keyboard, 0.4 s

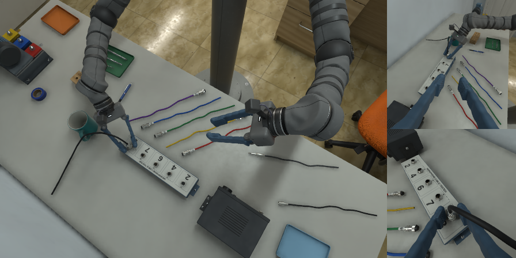R -285 834 238, 33 71 -63, -89 0 -46, 26. L 28 604 215, -79 60 13, 26 14 96, 30. Camera 897, -5 94 34, 100 5 0

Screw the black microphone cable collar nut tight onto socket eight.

R> f2 s1 i1 e35 x14 L> d1
